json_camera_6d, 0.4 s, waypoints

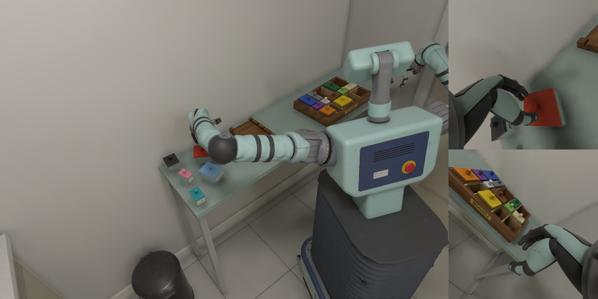R 791 -305 1406, 13 72 68, -57 -51 65, 36, tips 13 15 104, 20 64 106, 5 63 106. L -105 -29 1352, 19 78 60, 55 42 -72, 36, tips 13 -15 105, 20 -64 105, 5 -63 106. Base. Camera 978, -13 -72 -68
{"right": {"position": [0.791, -0.305, 1.406], "rotation": [-0.814, 0.468, -0.344, -0.566, -0.510, 0.647], "gripper": 0.036, "thumb": [0.013, 0.015, 0.104], "index": [0.020, 0.064, 0.106], "middle": [0.005, 0.063, 0.106]}, "left": {"position": [-0.105, -0.029, 1.352], "rotation": [0.815, -0.466, 0.346, 0.548, 0.420, -0.724], "gripper": 0.036, "thumb": [0.013, -0.015, 0.105], "index": [0.020, -0.064, 0.105], "middle": [0.005, -0.063, 0.106]}, "base": [0.000, 0.000, 0.000]}

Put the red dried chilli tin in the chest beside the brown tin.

{"right": {"position": [0.791, -0.305, 1.406], "rotation": [-0.814, 0.467, -0.344, -0.566, -0.510, 0.647], "gripper": 0.036, "thumb": [0.013, 0.016, 0.104], "index": [0.020, 0.064, 0.105], "middle": [0.005, 0.064, 0.106]}, "left": {"position": [-0.104, -0.026, 1.356], "rotation": [0.815, -0.465, 0.346, 0.547, 0.420, -0.724], "gripper": 0.031, "thumb": [0.013, -0.019, 0.105], "index": [0.020, -0.061, 0.105], "middle": [0.005, -0.060, 0.106]}, "base": [0.000, 0.000, 0.000]}
